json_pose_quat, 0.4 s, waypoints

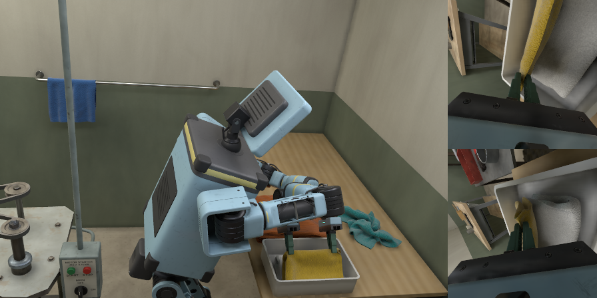R 341 -89 915, 1 -70 -71, -1 71 -70, 5. L 514 -97 918, 0 -71 -71, 1 71 -71, 8. Base. Camera -244 -1207 1981, 21 85 -47, 98 -18 11
{"right": {"position": [0.341, -0.089, 0.915], "rotation": [0.003, -0.009, 0.925, -0.381], "gripper": 0.005}, "left": {"position": [0.514, -0.097, 0.918], "rotation": [0.000, -0.006, -0.924, 0.382], "gripper": 0.008}, "base": [0.000, 0.000, 0.000]}

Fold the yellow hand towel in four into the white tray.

{"right": {"position": [0.341, -0.072, 0.905], "rotation": [0.002, -0.010, 0.935, -0.355], "gripper": 0.000}, "left": {"position": [0.514, -0.080, 0.908], "rotation": [-0.002, -0.007, -0.934, 0.358], "gripper": 0.004}}
